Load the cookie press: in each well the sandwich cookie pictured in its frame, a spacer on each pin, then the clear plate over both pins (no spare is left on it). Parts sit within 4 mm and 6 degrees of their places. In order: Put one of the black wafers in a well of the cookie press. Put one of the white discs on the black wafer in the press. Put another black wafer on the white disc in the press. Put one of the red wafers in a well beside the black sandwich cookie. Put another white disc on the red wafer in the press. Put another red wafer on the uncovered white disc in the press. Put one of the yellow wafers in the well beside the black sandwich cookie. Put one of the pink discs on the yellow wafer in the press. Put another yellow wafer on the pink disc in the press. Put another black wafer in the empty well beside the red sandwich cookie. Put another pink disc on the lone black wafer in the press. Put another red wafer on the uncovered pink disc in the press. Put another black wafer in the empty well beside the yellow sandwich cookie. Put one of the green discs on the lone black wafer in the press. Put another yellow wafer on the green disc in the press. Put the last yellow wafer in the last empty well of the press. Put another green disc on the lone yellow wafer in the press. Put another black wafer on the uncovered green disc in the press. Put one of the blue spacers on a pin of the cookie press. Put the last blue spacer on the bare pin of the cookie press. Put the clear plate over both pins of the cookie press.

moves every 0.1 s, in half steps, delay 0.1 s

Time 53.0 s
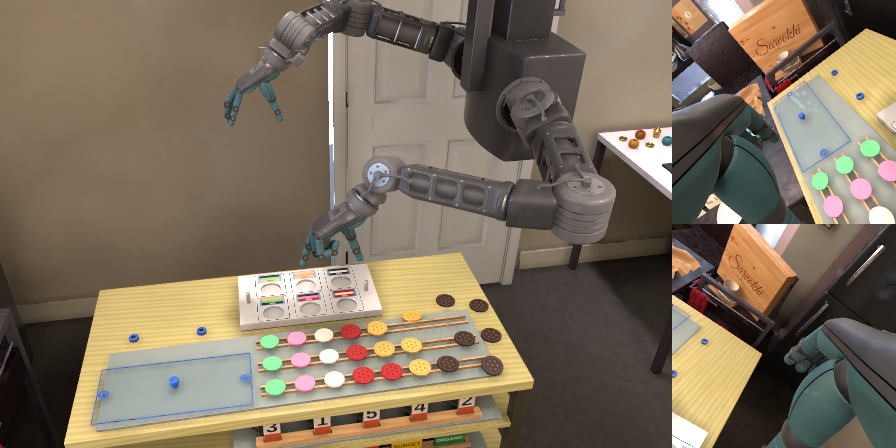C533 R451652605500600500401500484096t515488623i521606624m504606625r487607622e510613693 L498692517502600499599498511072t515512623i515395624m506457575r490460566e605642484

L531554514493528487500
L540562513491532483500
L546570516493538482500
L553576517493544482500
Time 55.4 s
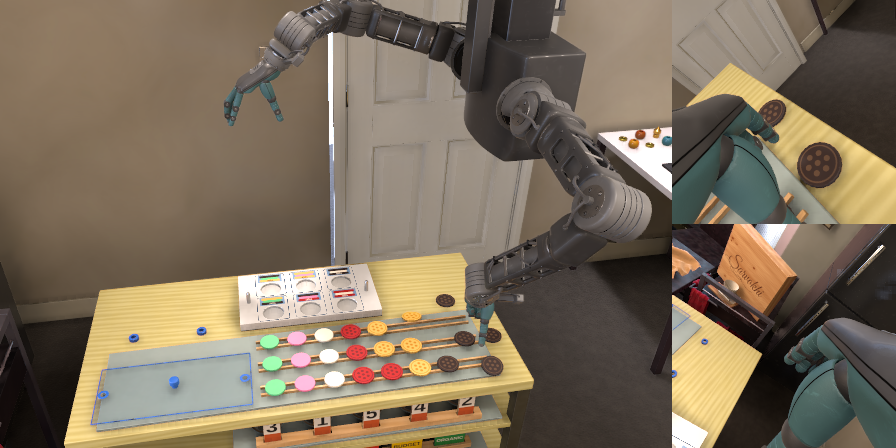C533 R451652605500600500401500484096t515488623i521606624m504606625r487607622e510613693 L590762545502600495479496402072t515512623i515395624m506457575r490460566e619643485

L531504511507510504500
L521504507506508503500
L513502504
hold
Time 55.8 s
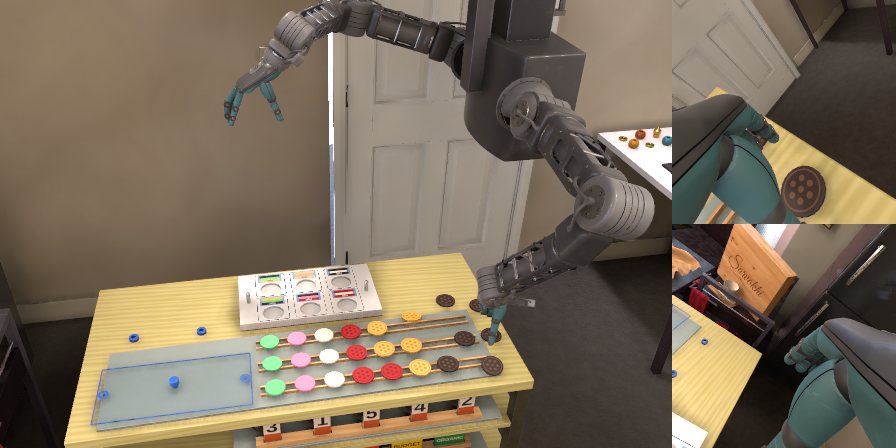C533 R451652605500600500401500484096t515488623i521606624m504606625r487607622e510613693 L596763547500600500473500404072t515512623i515395624m506457575r490460566e619643485

hold
hold
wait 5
L500502500t500497501i500506502
Lt500488501i500517498
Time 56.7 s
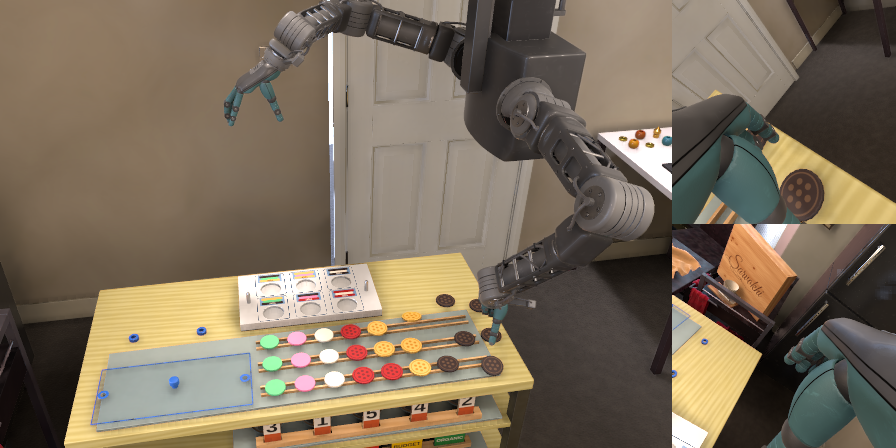C533 R451652605500600500401500484096t515488623i521606624m504606625r487607622e510613693 L596763548500600500472500404072t515512623i515395624m506457575r490460566e619643485

L499502499i500516498
L497504500t500488500i500512494
L497504500t500491496i500506493
L499504499t500489489i500505492
